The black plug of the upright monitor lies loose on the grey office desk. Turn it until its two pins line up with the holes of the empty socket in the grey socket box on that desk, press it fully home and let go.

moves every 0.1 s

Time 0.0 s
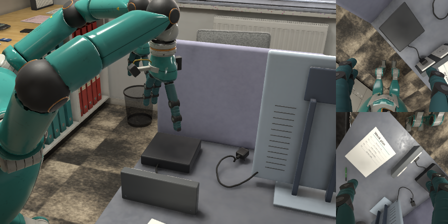C527 R496602449499600499454500589126t500425646i512574647m488574647e444564400 L476614536499600500546501411126t500575645i512426647m488426647e416571577

hold
hold
R501501501502500500500
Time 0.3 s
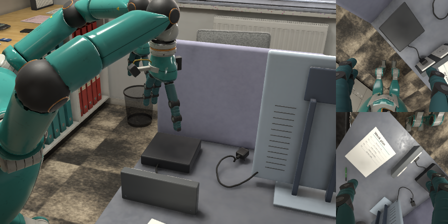C527 R496602449499600499454500589126t500425646i512574647m488574647e444564400 L476614536499600500546501411126t500575645i512426647m488426647e416571577

R502502502505501500500
R504504504507502500500e499504494
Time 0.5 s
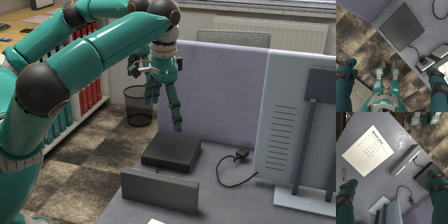C527 R496602450499600504455496589126t500425646i512574647m488574647e444565399 L476614536499600500546501411126t500575645i512426647m488426647e416571577

R506505506510502499500e498504492
R508505508514503499500e498507489
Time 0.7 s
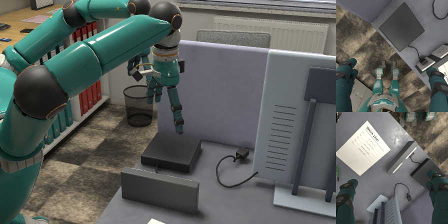C527 R497603451500600510456491589126t500425646i512574647m488574647e444566398 L476614536499600500546501411126t500575645i512426647m488426647e416571577

R509506510517504499500e499511486
R511507513519504500500e501514485
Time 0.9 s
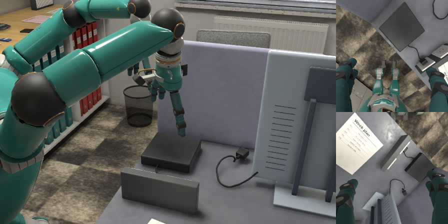C527 R500605455501597525459477588126t500425646i512574647m488574647e443568395 L476614536499600500546501411126t500575645i512426647m488426647e416571577

R513505516522505500500e502516484
R515503519524507500500e502518483
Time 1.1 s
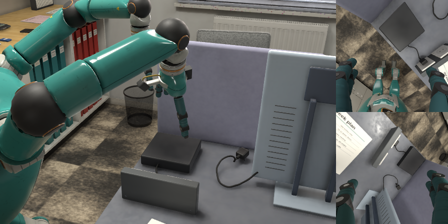C527 R503606459503591541463462585126t500425646i512574647m488574647e444571392 L476614536499600500546501411126t500575645i512426647m488426647e416571577

R516501521526508501500e504520483
R518500524528508502500e506523484
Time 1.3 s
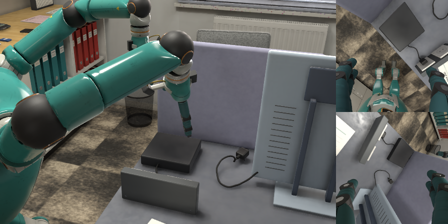C527 R506605464504581558469446578126t500425646i512574647m488574647e445576388 L476614536499600500546501411126t500575645i512426647m488426647e416571577

R521497526530509503500e508525486
R523495528531510504500e510526488
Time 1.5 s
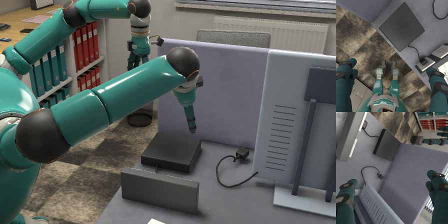C527 R510605469506570571474433569126t500425646i512574647m488574647e447581385 L476614536499600500546501411126t500575645i512426647m488426647e416571577

R524493529531512506500e513526491
R525492530530513508500e515526494
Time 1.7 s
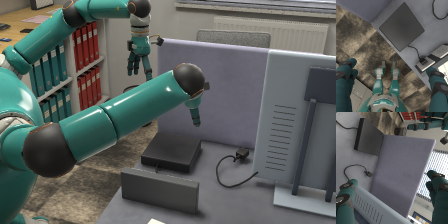C527 R516602477511548587485414550126t500425646i512574647m488574647e449587383 L476614536499600500546501411126t500575645i512426647m488426647e416571577

R527493530529513510500e517526498
R529495531528513512500
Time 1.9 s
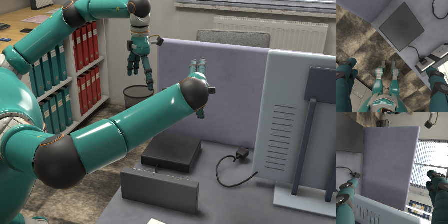C527 R522601484517530594497405531126t500425646i512574647m488574647e453592383 L476614536499600500546501411126t500575645i512426647m488426647e416571577

R529498531526514514500
R528502532523515515500e521518510
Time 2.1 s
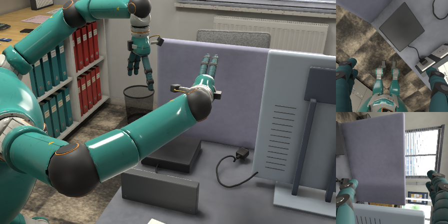C527 R529600490524515596510401513126t500425646i512574647m488574647e458598384 L476614536499600501546501411126t500575645i512426647m488426647e416571577

R526507533520515516500e521513513
R524511537517515518500e524512518
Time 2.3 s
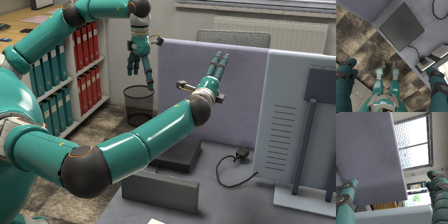C527 R533600496531507595519402501126t500425646i512574647m488574647e463601387 L476614535499600501546501411126t500575645i512426647m488426647e416571577

R520520537512515519500e524510521
R516523535508514518500
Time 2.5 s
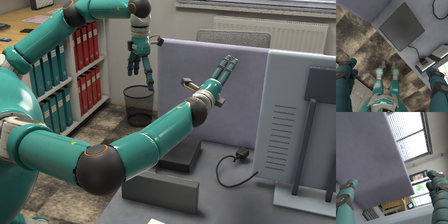C527 R538606506542504591535407487126t500425646i512574647m488574647e468603391 L476614536499600501546501411126t500575645i512426647m488426647e416571577

R511526534505514517500
R506530531501514516500e518498524
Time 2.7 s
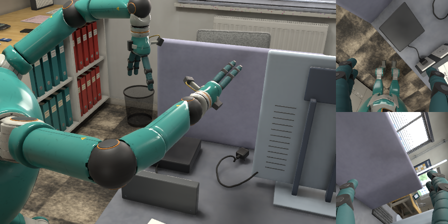C527 R540610511548506587543412482126t500425646i512574647m488574647e473603397 L476614536499600501546501411126t500575645i512426647m488426647e416571577

R502532527498513515500e516497524
R500533522495512514500e514492525
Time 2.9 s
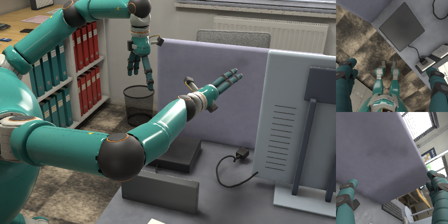C527 R541619518557515581553418478126t500425646i512574647m488574647e476603402 L476614536499600501546501411126t500575645i512426647m488426647e416571577

R497531518494512512500e512488526
R496529513492512509500e510489524
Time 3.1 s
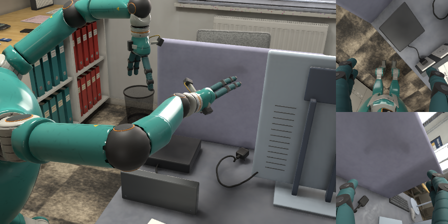C527 R541624521561521576557421477126t500425646i512574647m488574647e479600407 L476614536499600501546501411126t500575645i512426647m488426647e416571577

R495527508491511507500e508488523
R495524504491510506500e505485519
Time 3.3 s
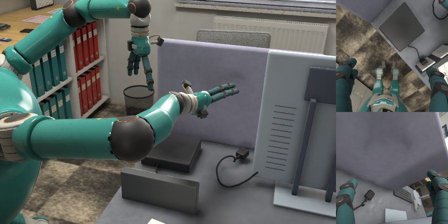C527 R539632523566532568559423478126t500425646i512574647m488574647e480598412 L476614536499600501546501411126t500575645i512426647m488426647e416571577

R494520501491509505500e504487518
R495516498491509504500e503489516
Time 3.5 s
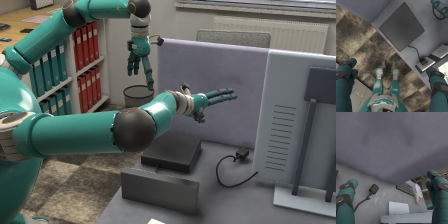C527 R538636523569538561561423479126t500425646i512574647m488574647e481595416 L476614536499600501546501411126t500575645i512426647m488426647e416571577

R497513496492508503500e502490514
R497510496494506502500e501492510
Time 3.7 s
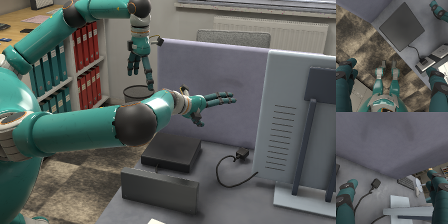C527 R538639521572543555561423480126t500425646i512574647m488574647e482593418 L476614536499600501546501411126t500575645i512426647m488426647e416571577

R497507496496504501500e500493507
R498504497497503500500
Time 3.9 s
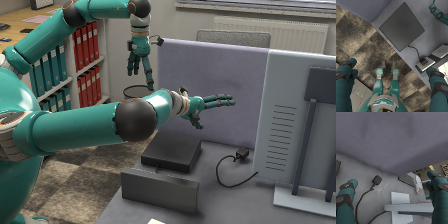C527 R537640521573544552560423480126t500425646i512574647m488574647e482592420 L476614536499600501546501411126t500575645i512426647m488426647e416571577

R500502499
hold
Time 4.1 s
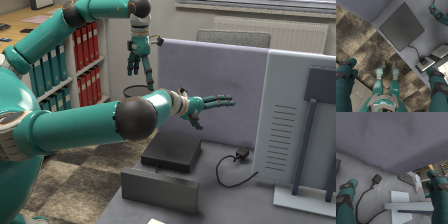C527 R537641520574544551560423481126t500425646i512574647m488574647e482591420 L476614536499600501546501411126t500575645i512426647m488426647e416571577

hold
hold
R505505498502501504500t500503500i500497500m500497500
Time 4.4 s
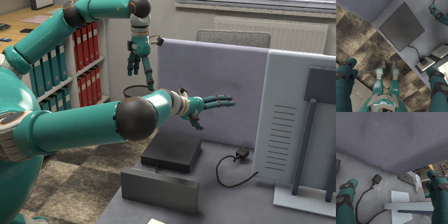C527 R537640520574544551560423481126t500425646i512574647m488574647e482591421 L476614536499600501546501411126t500575645i512426647m488426647e416571577

R511512496504503508500t500512500i500488500m500488500
R516519495507505514500
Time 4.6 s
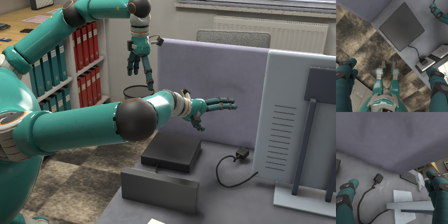C527 R539643520572547551564427477124t500429646i512570647m488570647e482592420 L476614536499600501546501411126t500575645i512426647m488426647e416571577

R518522495509507518500t500510499i500489499m500489499
R518521496510509520500t500507499i500490499m500490499
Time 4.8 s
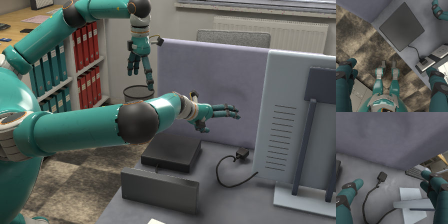C527 R542647519569552550570434472110t500436646i512563647m488563647e483594421 L476614536499600501546501411126t500575645i512426647m488426647e416571577

R516519498510510521500t500506500i500489500m500489500e503500510
R515518499509511521500t500506500i500495500m500495500
